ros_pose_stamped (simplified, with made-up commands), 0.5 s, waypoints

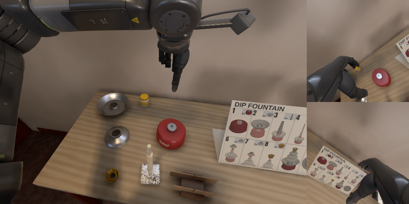R 380 -463 454, 0 0 -100, 100 0 0, 96, tips 15 -12 123, 21 106 124, 4 106 125, -13 107 122, -28 104 102. L 412 17 432, 0 0 -100, -100 -1 0, 76, tips 15 -1 124, 24 -91 125, 6 -94 125, -10 -40 66, -21 -39 60. Base. Head 11 45. Camera 71 14 661, 70 14 -70, 20 -98 0
right_pose: {position: {x: 0.3800, y: -0.4631, z: 0.4541}, orientation: {x: -0.707, y: -0.707, z: 0.000, w: 0.000}}
right_gripper: {position: 0.0960}
right_thumb: {thumb_x: 0.0149, thumb_y: -0.0120, thumb_z: 0.1231}
right_index: {index_x: 0.0211, index_y: 0.1056, index_z: 0.1242}
right_middle: {middle_x: 0.0039, middle_y: 0.1063, middle_z: 0.1253}
right_ring: {ring_x: -0.0125, ring_y: 0.1067, ring_z: 0.1216}
right_little: {little_x: -0.0282, little_y: 0.1044, little_z: 0.1022}
left_pose: {position: {x: 0.4117, y: 0.0171, z: 0.4315}, orientation: {x: -0.712, y: 0.702, z: 0.002, w: 0.001}}
left_gripper: {position: 0.0759}
left_thumb: {thumb_x: 0.0151, thumb_y: -0.0012, thumb_z: 0.1244}
left_index: {index_x: 0.0238, index_y: -0.0905, index_z: 0.1254}
left_middle: {middle_x: 0.0060, middle_y: -0.0938, middle_z: 0.1253}
left_ring: {ring_x: -0.0097, ring_y: -0.0402, ring_z: 0.0658}
left_little: {little_x: -0.0209, little_y: -0.0394, little_z: 0.0596}
base: {forward: 0.0000, left: 0.0000, turn_left: 0.000}
head: {pan: 0.200, tilt: 0.780}

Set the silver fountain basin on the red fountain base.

right_pose: {position: {x: 0.3802, y: -0.4641, z: 0.4536}, orientation: {x: -0.707, y: -0.707, z: -0.001, w: 0.000}}
left_pose: {position: {x: 0.5000, y: 0.1472, z: 0.3157}, orientation: {x: -0.744, y: 0.668, z: 0.002, w: 0.000}}
left_gripper: {position: 0.0722}
left_thumb: {thumb_x: 0.0151, thumb_y: -0.0030, thumb_z: 0.1242}
left_index: {index_x: 0.0238, index_y: -0.0903, index_z: 0.1251}
left_middle: {middle_x: 0.0060, middle_y: -0.0902, middle_z: 0.1253}
left_ring: {ring_x: -0.0107, ring_y: -0.0402, ring_z: 0.0658}
left_little: {little_x: -0.0209, little_y: -0.0384, little_z: 0.0596}
